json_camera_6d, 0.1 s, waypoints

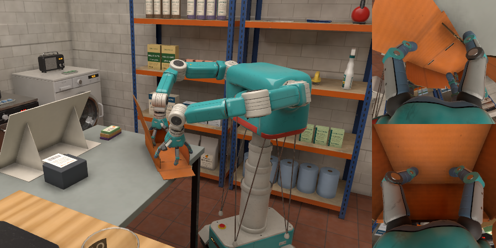R -132 83 1564, -4 92 39, -88 -22 42, 80, tips 0 -47 123, 45 0 123, 0 47 123, -46 0 123. L -56 127 1317, -13 75 65, -95 8 -29, 126, tips 0 72 123, 49 0 123, 0 -80 119, -49 0 123. Base. Camera 1424, 2 -94 -34
{"right": {"position": [-0.132, 0.083, 1.564], "rotation": [-0.468, 0.324, -0.822, -0.883, -0.215, 0.417], "gripper": 0.080, "thumb": [0.000, -0.047, 0.123], "index": [0.045, 0.000, 0.123], "middle": [0.000, 0.047, 0.123], "ring": [-0.046, 0.000, 0.123]}, "left": {"position": [-0.056, 0.127, 1.317], "rotation": [0.267, 0.658, -0.704, -0.954, 0.079, -0.288], "gripper": 0.126, "thumb": [0.000, 0.072, 0.123], "index": [0.049, 0.000, 0.123], "middle": [0.000, -0.080, 0.119], "ring": [-0.049, 0.000, 0.123]}, "base": [0.000, 0.000, 0.000]}

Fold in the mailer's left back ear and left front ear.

{"right": {"position": [-0.131, 0.095, 1.570], "rotation": [-0.465, 0.352, -0.812, -0.884, -0.224, 0.409], "gripper": 0.081, "thumb": [0.000, -0.046, 0.123], "index": [0.062, 0.000, 0.123], "middle": [0.000, 0.047, 0.123], "ring": [-0.046, 0.000, 0.123]}, "left": {"position": [-0.057, 0.131, 1.320], "rotation": [0.268, 0.651, -0.710, -0.955, 0.080, -0.287], "gripper": 0.114, "thumb": [0.000, 0.060, 0.126], "index": [0.035, 0.000, 0.122], "middle": [0.000, -0.067, 0.123], "ring": [-0.035, 0.000, 0.122]}, "base": [0.000, 0.000, 0.000]}
